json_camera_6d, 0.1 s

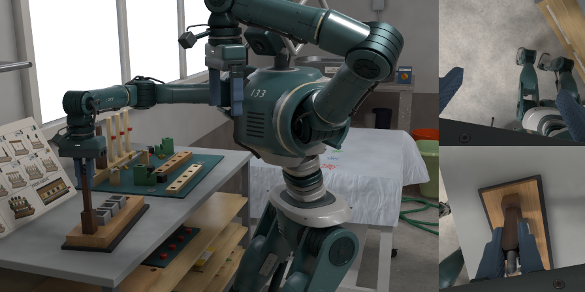R -345 94 1344, 2 97 26, -98 -3 19, 15. L 12 -85 1053, 2 97 26, -34 -24 91, 110. Base. Camera 613, -2 -97 -26
{"right": {"position": [-0.345, 0.094, 1.344], "rotation": [-0.188, 0.259, -0.947, -0.982, -0.027, 0.187], "gripper": 0.015}, "left": {"position": [0.012, -0.085, 1.053], "rotation": [-0.940, 0.109, -0.324, -0.341, -0.238, 0.909], "gripper": 0.110}, "base": [0.000, 0.000, 0.000]}

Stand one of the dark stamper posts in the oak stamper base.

{"right": {"position": [-0.345, 0.097, 1.345], "rotation": [-0.187, 0.260, -0.947, -0.982, -0.026, 0.187], "gripper": 0.026}, "left": {"position": [0.012, -0.084, 1.053], "rotation": [-0.940, 0.109, -0.324, -0.341, -0.238, 0.909], "gripper": 0.110}, "base": [0.000, 0.000, 0.000]}
